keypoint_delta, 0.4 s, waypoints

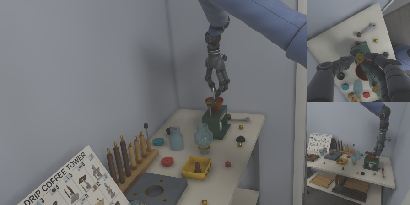R 238 632 1646, 1 100 0, 57 -1 -82, 25, tips 0 -24 177, 15 24 177, -15 23 177. Base. Camera 1620, -5 37 93, 99 13 0

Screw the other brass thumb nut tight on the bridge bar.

R501500500475499466522499531t500498500i500500501m500502501 B500500500
